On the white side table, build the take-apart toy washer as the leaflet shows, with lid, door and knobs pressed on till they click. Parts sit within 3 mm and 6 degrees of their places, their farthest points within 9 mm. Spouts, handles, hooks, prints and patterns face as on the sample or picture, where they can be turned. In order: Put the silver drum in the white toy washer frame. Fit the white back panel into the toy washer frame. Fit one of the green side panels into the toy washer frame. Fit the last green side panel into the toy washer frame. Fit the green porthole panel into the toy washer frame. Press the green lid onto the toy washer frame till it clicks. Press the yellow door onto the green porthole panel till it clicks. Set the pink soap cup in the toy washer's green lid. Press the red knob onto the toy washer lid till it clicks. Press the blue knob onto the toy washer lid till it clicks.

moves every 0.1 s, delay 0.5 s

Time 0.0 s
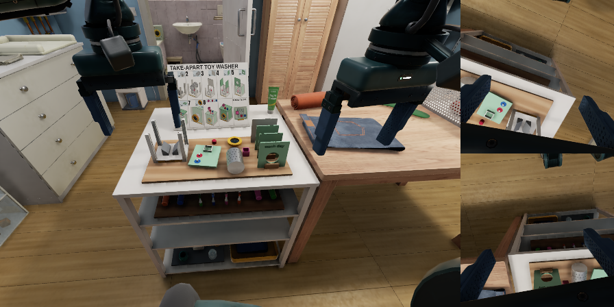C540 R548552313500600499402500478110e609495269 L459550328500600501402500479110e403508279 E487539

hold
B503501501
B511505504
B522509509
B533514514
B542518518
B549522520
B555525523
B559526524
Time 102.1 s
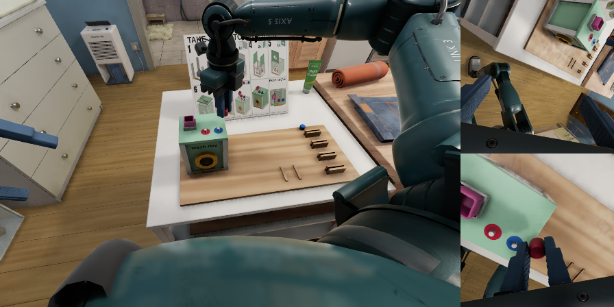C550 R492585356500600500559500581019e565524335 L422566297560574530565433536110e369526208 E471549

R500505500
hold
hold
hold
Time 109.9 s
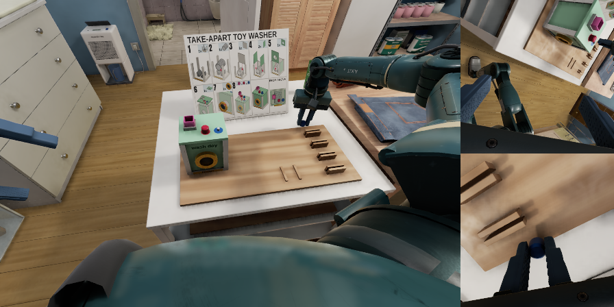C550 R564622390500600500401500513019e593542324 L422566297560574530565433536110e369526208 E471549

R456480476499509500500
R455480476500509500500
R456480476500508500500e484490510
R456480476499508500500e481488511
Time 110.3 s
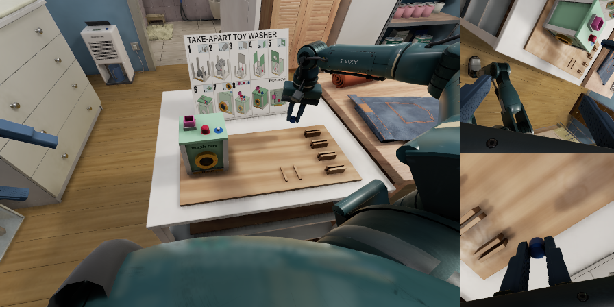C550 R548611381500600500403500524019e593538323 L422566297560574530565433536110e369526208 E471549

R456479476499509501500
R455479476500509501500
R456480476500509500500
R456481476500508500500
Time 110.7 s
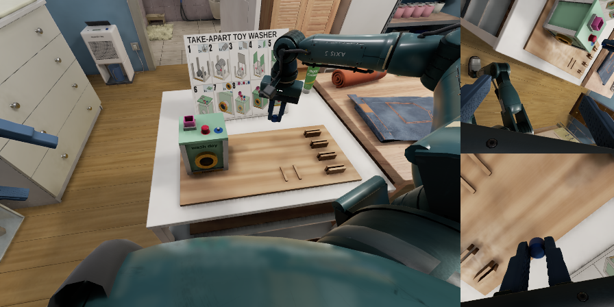C550 R529602371501600500407501536019e588535327 L422566297560574530565433536110e369526208 E471549

R458484477500508500500e469488510
R462488479500507500500e470488508
R473495485499505500500
R483502491
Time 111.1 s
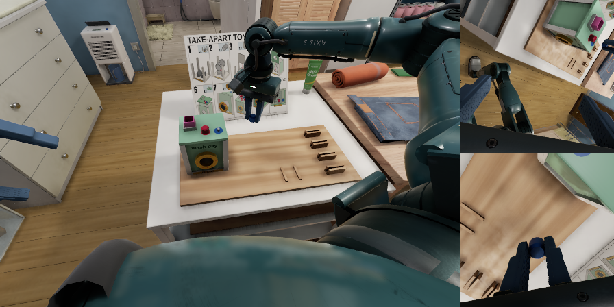C550 R513595362500600500411500547019e581532331 L422566297560574530565433536110e369526208 E471549

R492507496
R497508499500500501500
hold
hold
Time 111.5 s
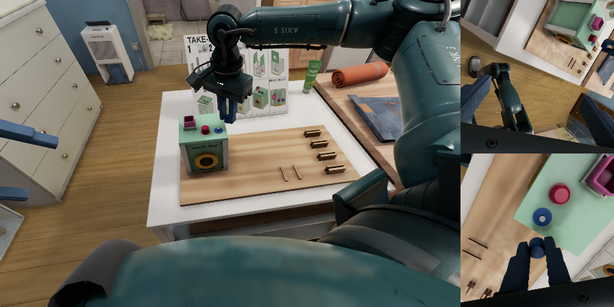C550 R493587351501600500418501557019e566526336 L422566297560574530565433536110e369526208 E471549

hold
R501501500
R501503500
R501504500
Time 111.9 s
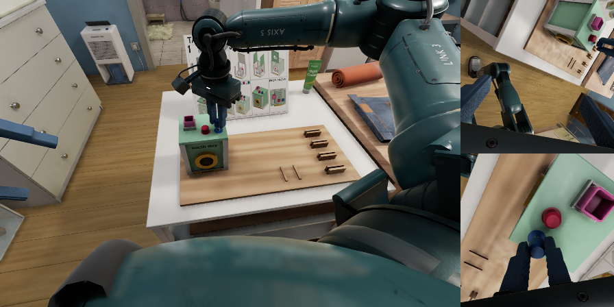C550 R490590349500600499419501558019e564527336 L422566297560574530565433536110e369526208 E471549

R500505500
R500506500
R500506500
R500506500
R500507500
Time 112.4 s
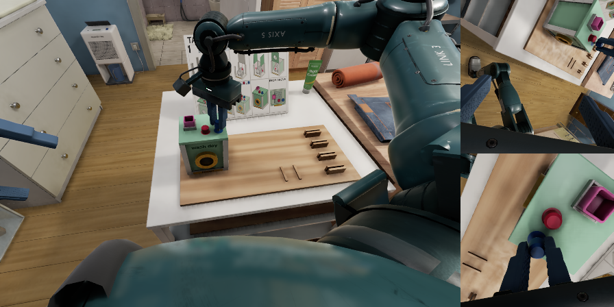C550 R490590349500600499419501558019e564528336 L422566297560574530565433536110e369526208 E471549

R500506500
R500508500
R500509500
hold
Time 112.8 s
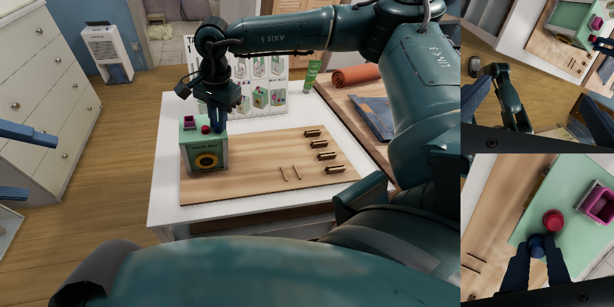C550 R491593349500600499419501558019e564529336 L422566297560574530565433536110e369526208 E471549

hold
R500504500
R500501500500500500513
R500500500
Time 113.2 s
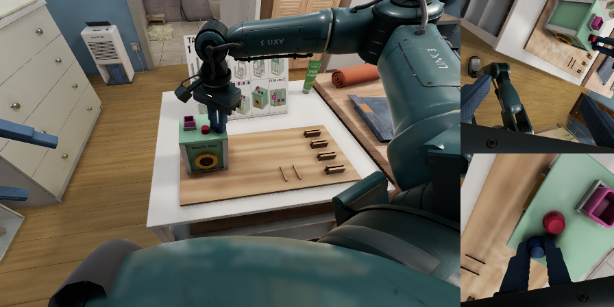C550 R490594350500600500419500558019e564529337 L422566297560574530565433536110e369526209 E471549

R500500500500500500500
R500499500
R500498500
R500491500
R500482500
R501472500
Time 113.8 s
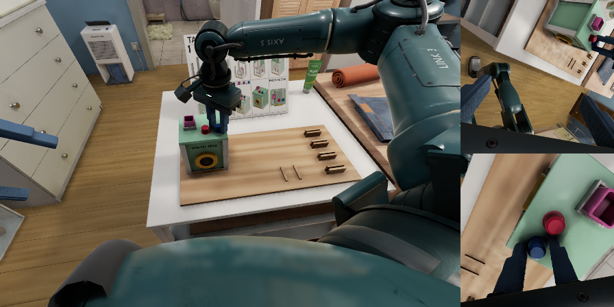C550 R490594349500600500419500558032e564529336 L422566297560574530565433536110e369526208 E471549

R505466499500500500538
R514467497
R525472496e522489491
R532479495e530493488
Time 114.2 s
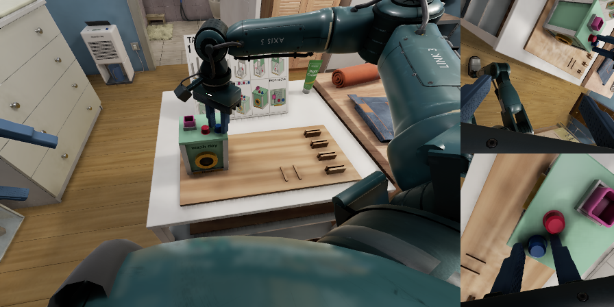C550 R490591349500600500419501558032e565528336 L422566297560574530565433536110e369526208 E471549

R534485494e531498487
R528491495
R518495497
R508498499
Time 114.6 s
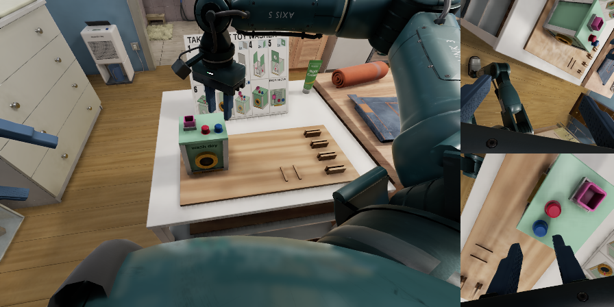C550 R495578348500600500419500558047e570523333 L422566297560574530565433536110e369526208 E471549

R502499500
hold
hold
hold
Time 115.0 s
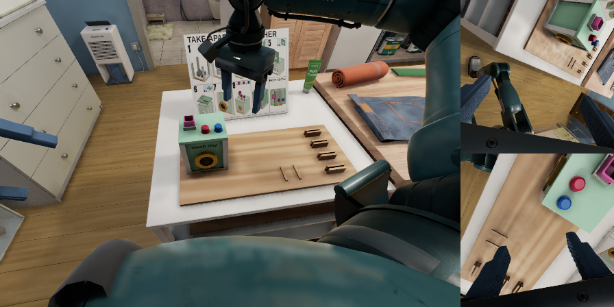C550 R506572347500600500419500558070e580522329 L422566297560574530565433536110e369526208 E471549

hold
hold
hold
hold
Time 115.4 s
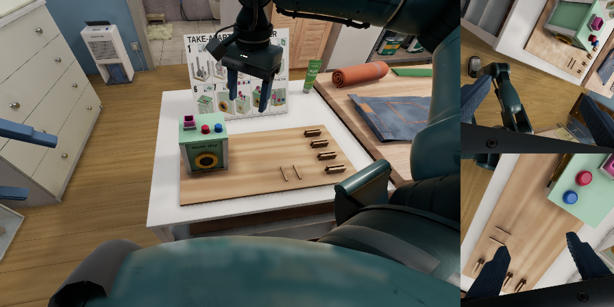C550 R509571346500600500419500558070e582523329 L422566297560574530565433536110e369526208 E471549

hold
hold
hold
hold
